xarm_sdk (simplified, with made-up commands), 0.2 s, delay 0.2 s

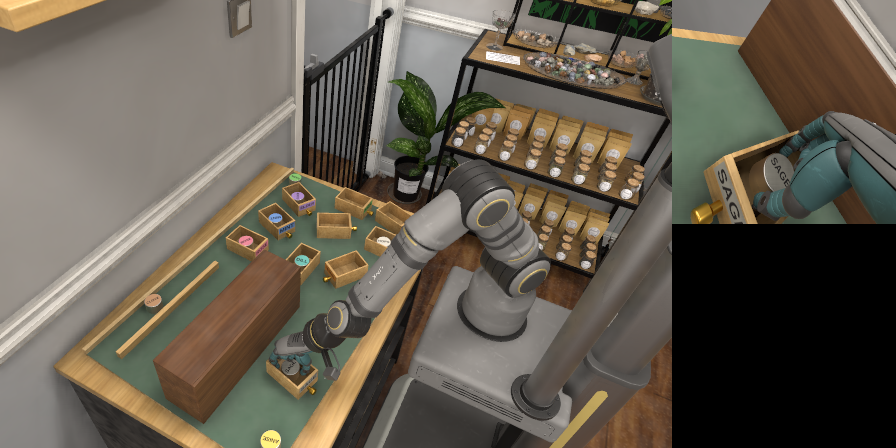R 392 294 37, -1 0 -100, 97 24 -1, 28, tips 12 11 104, 12 68 105, 5 36 61. Base. Camera 119 760 939, 29 -68 -68, -89 -45 7
arm.set_servo_cartesian([391.8, 293.8, 37.3, -179.6, 0.0, 103.7])
arm.set_gripper_position(297)
arm.move_thumb(12.2, 11.2, 104.4)
arm.move_index(12.2, 67.5, 105.4)
arm.move_middle(5.3, 36.4, 61.1)
base.move(0.0, 0.0, 0.0)

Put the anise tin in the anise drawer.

arm.set_servo_cartesian([382.9, 323.5, 71.7, -179.7, 0.1, 100.9])
arm.set_gripper_position(302)
arm.move_thumb(12.3, 10.5, 104.5)
arm.move_index(12.2, 67.9, 105.4)
arm.move_middle(5.3, 36.6, 61.8)
base.move(0.1, 0.1, 0.0)
